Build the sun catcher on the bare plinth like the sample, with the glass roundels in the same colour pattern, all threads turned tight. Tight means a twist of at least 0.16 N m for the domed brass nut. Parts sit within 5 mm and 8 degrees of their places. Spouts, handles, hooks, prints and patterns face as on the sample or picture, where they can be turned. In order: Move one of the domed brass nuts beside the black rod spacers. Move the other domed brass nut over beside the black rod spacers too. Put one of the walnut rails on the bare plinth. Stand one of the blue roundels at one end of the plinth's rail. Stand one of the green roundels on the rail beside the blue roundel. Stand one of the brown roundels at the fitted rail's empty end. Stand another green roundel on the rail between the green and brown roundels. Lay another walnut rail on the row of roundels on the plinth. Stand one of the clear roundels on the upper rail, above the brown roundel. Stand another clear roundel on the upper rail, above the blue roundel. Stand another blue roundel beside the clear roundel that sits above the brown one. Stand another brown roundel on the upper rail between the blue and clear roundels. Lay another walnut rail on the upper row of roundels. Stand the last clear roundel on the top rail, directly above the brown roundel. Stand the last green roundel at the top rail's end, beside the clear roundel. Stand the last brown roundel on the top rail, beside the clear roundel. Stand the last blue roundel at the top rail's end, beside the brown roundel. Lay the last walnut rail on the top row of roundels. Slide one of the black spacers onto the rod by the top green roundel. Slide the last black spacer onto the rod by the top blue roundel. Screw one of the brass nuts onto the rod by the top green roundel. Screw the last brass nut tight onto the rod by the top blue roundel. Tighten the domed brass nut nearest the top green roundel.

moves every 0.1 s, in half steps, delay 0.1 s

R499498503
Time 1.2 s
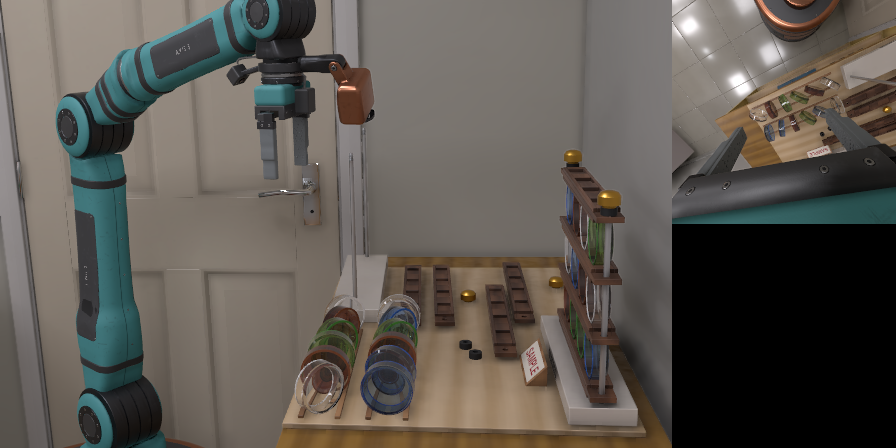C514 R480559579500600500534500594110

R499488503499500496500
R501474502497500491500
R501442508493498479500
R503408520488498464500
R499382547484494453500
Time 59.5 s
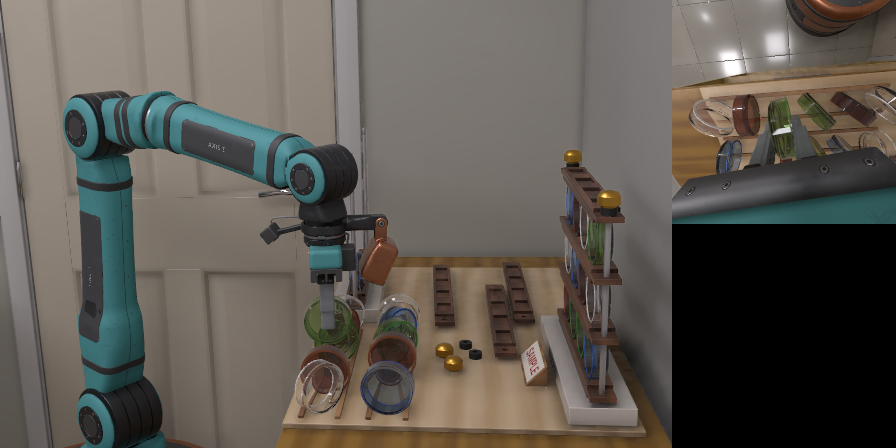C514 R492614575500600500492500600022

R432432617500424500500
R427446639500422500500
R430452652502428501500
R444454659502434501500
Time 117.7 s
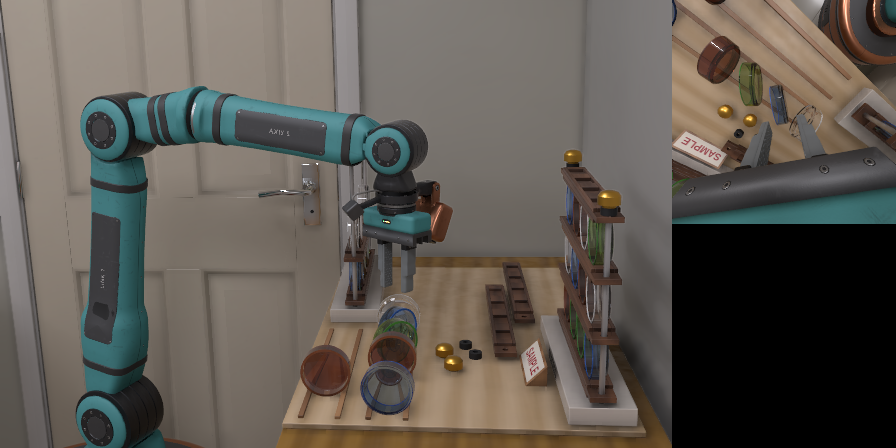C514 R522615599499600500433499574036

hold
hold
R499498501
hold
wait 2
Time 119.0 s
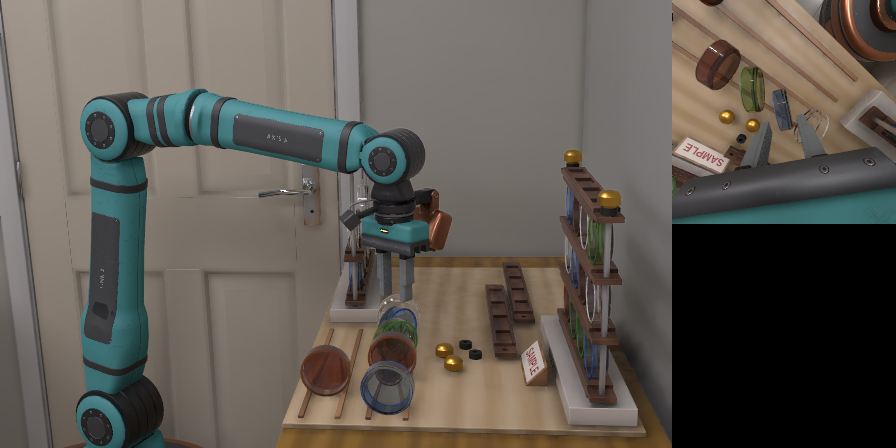C514 R522616598500600500434500575036

R499532501
R499556501
R499570501
R499570501
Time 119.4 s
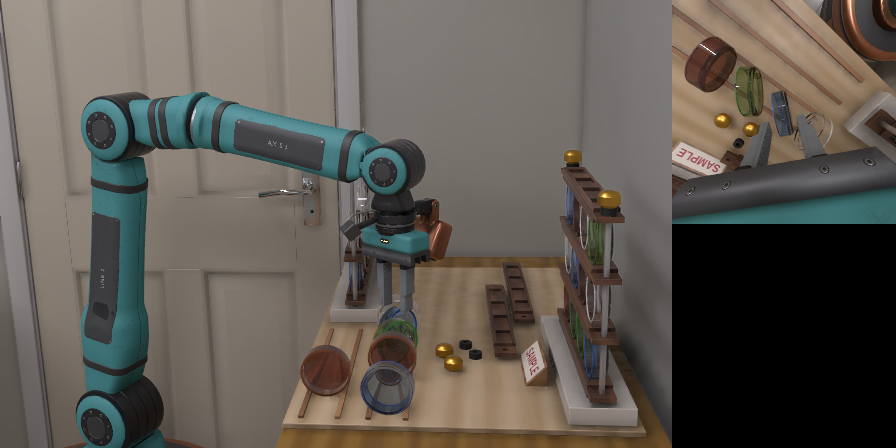C514 R522624598500600500434500575036

R499558501
R497536500
hold
hold
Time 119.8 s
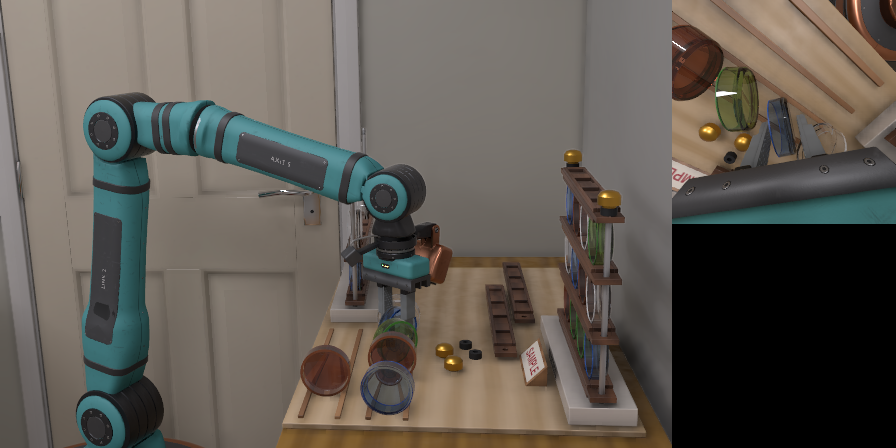C514 R522632598500600500434500575036

R499498501
hold
hold
R499498501500500500464
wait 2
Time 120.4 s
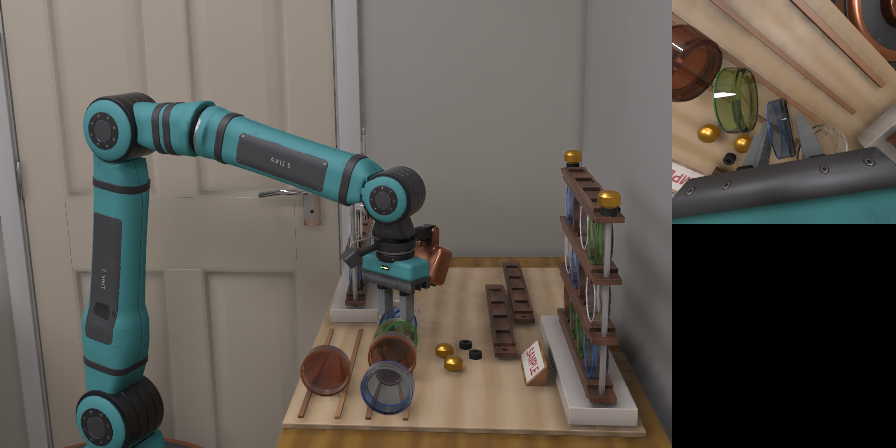C514 R522632598500600500434500575022

hold
R499490501
R499476501
R499446501
R499412501
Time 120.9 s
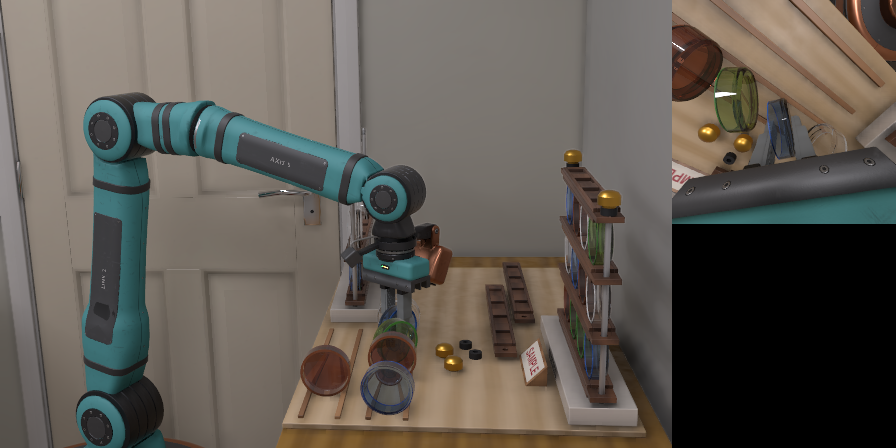C514 R522630598500600500434500575022

R505388510500510500500
R517380526500524500500
R533390553500548500500
R550410582500572500500
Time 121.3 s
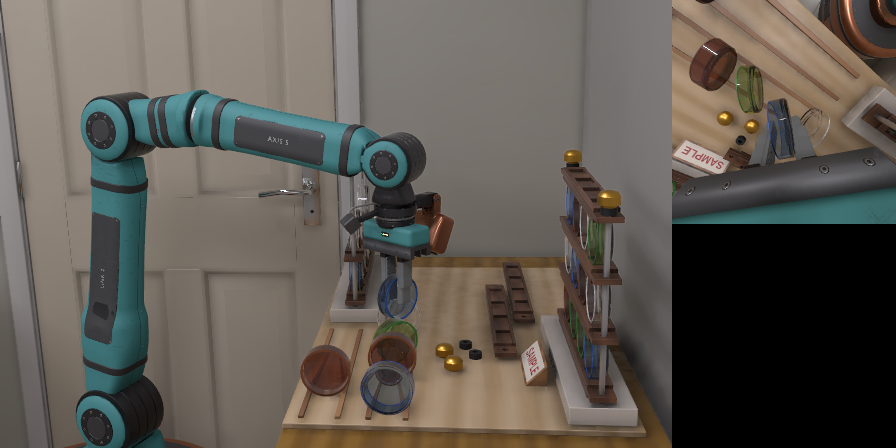C514 R523613600500600500439500579022

R560432606500592500500
R562450624500604500500
R553462633500608500500
R540466640500608498500
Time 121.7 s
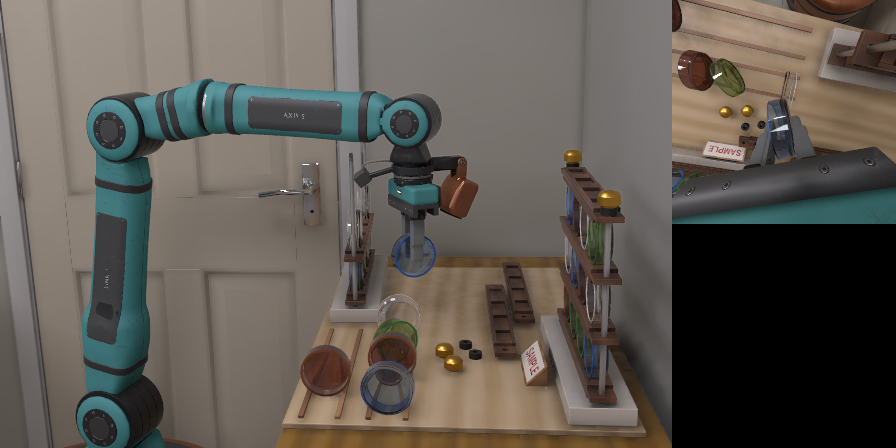C514 R533602617499600500485500599022

R520470646500608498500
R498470649500608498500
R476472650502606500500
R455472648502604499500
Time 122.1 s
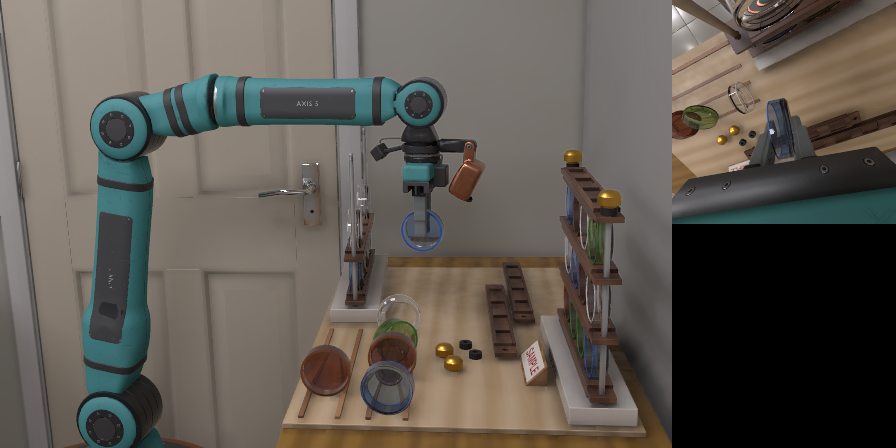C514 R536598641500600499545501589022

R437472645502602499500
R425472639500602500500
R418476634501602501500
R414480630502602501500
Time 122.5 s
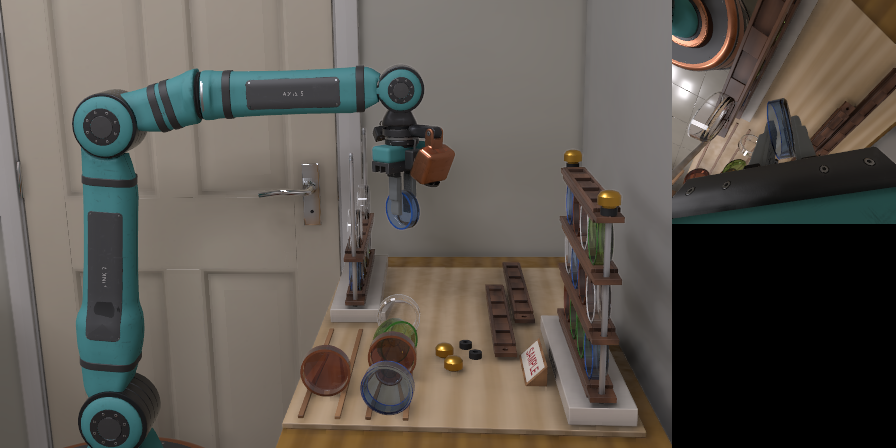C514 R527594664500600499586500550022

R417488620503596499500
R425498602502582501500
R443510573502560500500
R466522542502536500500
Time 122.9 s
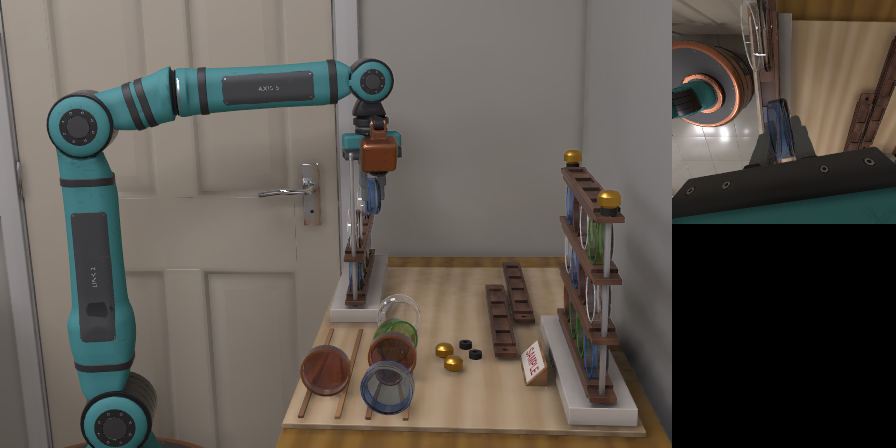C514 R514592683500600500600500501022

R483524519502518500500
hold
hold
hold
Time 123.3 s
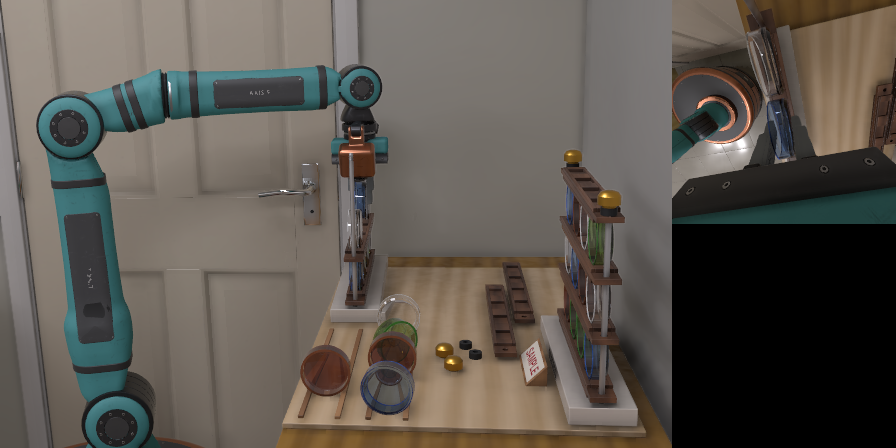C514 R511596687500600501599500489022

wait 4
R498498498
hold
hold
R498506498
R496514498
R496518498
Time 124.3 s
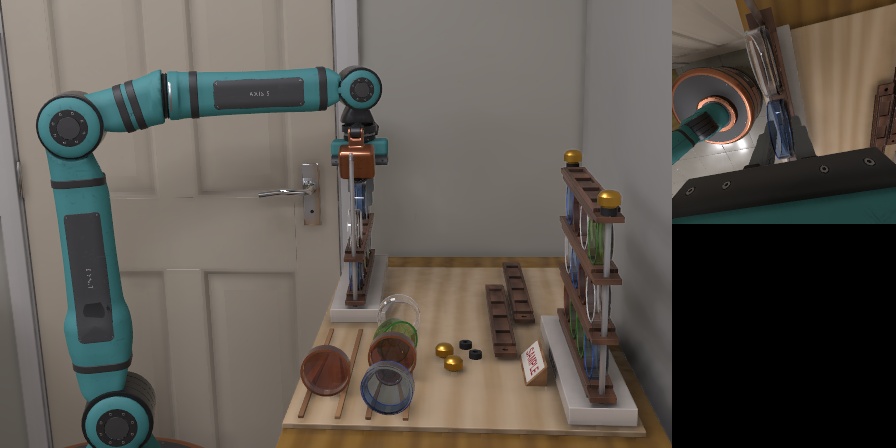C514 R511597687500600501599500489022

R496518498
R498516498498500500500
R498514498
hold
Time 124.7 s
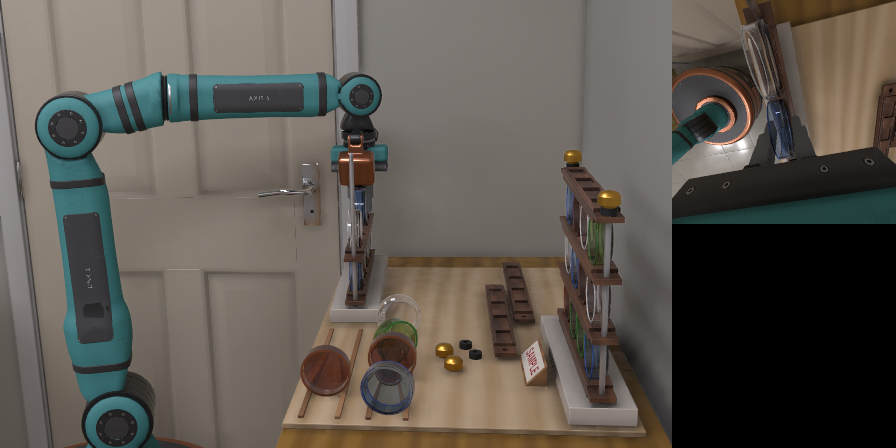C514 R511600687500600500599500489022

R498502500
hold
hold
R498498500502500500514
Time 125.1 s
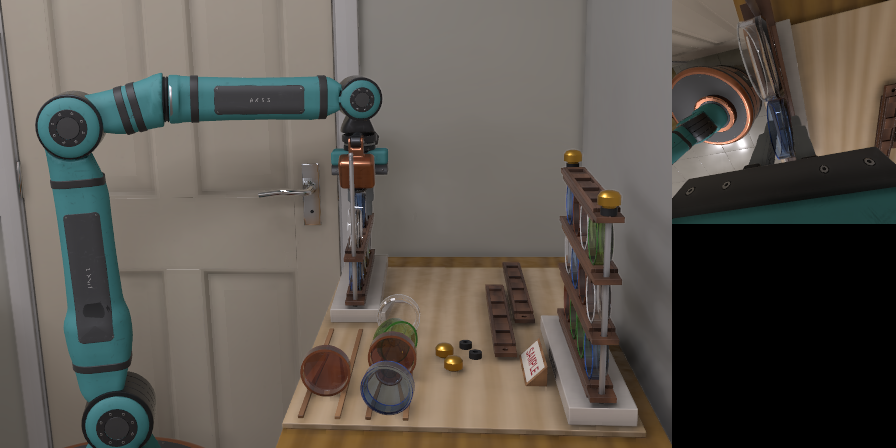C514 R511601687500600500599500489022

hold
hold
hold
R498488498
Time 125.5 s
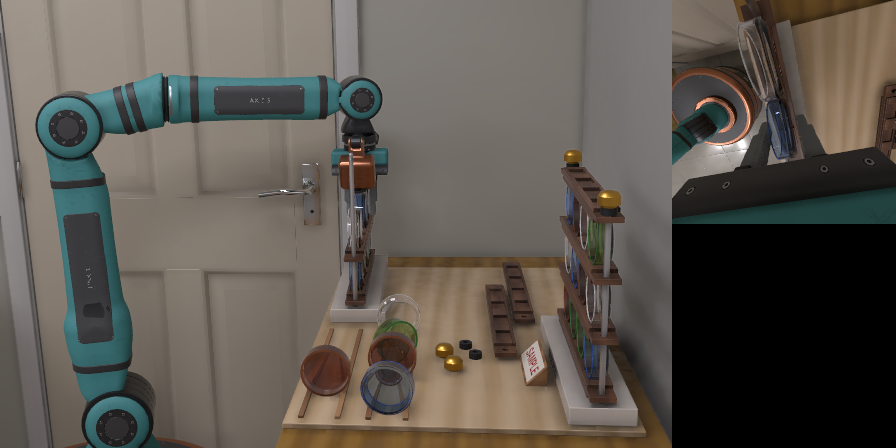C514 R511601687500600500599500489036

R498474498
R497444492500496500500
R496410480500490500500
R495390450500476500500
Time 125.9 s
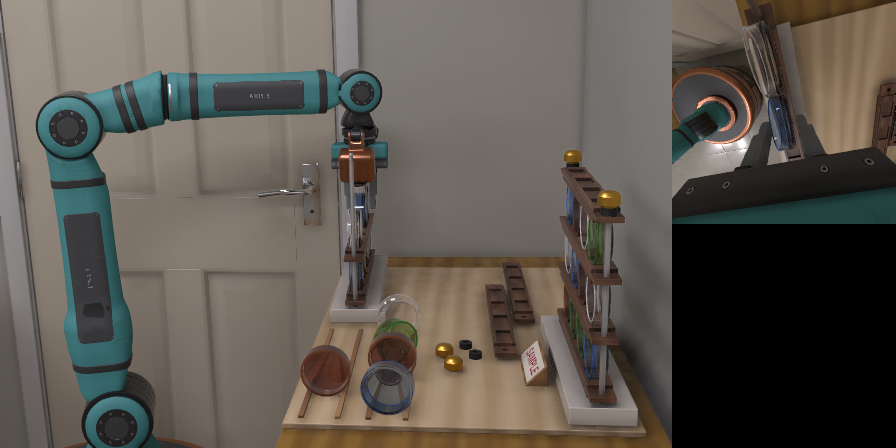C514 R511594686500600500600500491036

R496390410500458500500
R501408374500442500500
R510432348500430500500
R524458337498424500500
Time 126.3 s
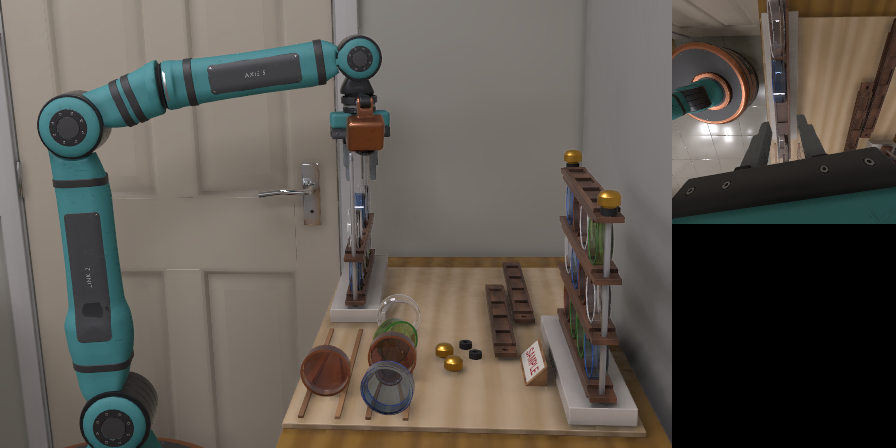C514 R511578669500600501598500519036

R540478332498422500500
R551500334498424499500
R556518335498426499500
R550536335498432499500
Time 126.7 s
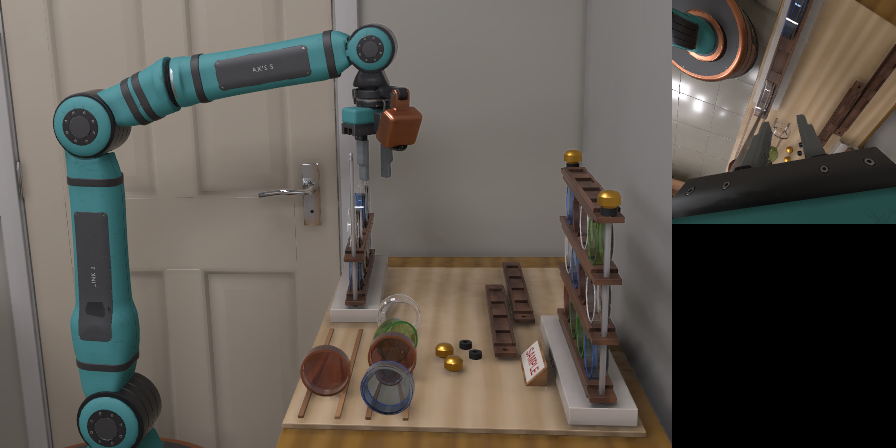C514 R519576642499600501582500558036

R541552335498436499500
R525564337498442499500
R510574338499446499500
R498580339499450498500
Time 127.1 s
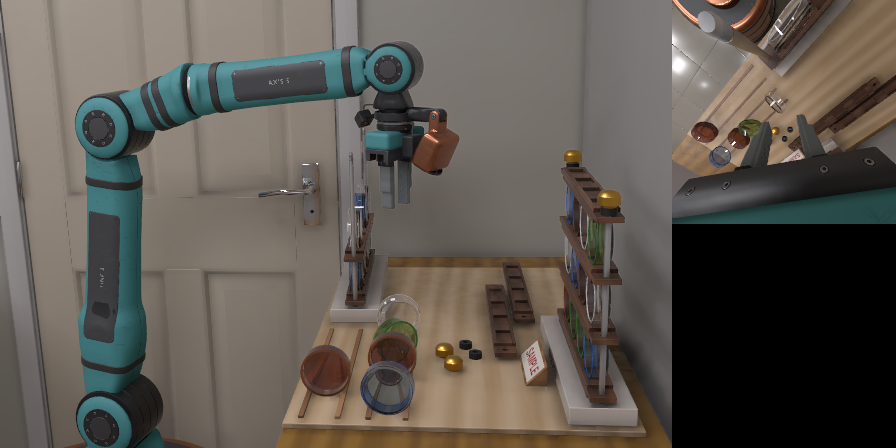C514 R525586616500600501557500582036

R486584341499454498500
R479588345498456501500
R475590346498458501500
R472592353498460501500
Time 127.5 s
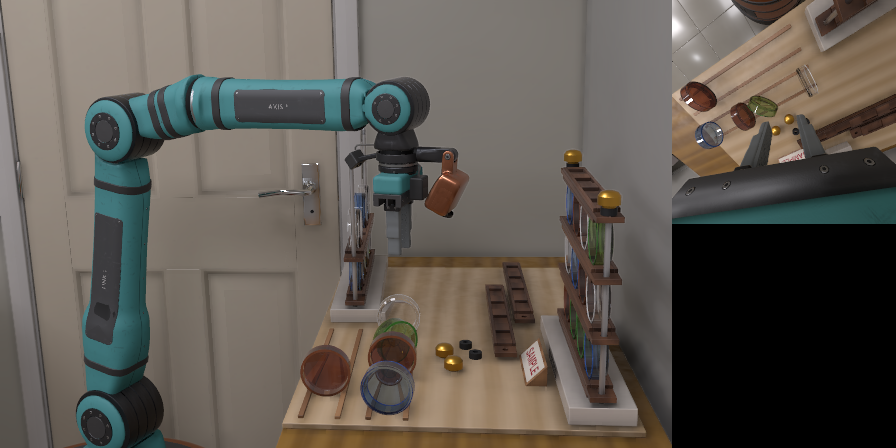C514 R522600590500600501535499594036

R471590364497464499500
R472580389498470499500
R479564423498478499500
R487544456
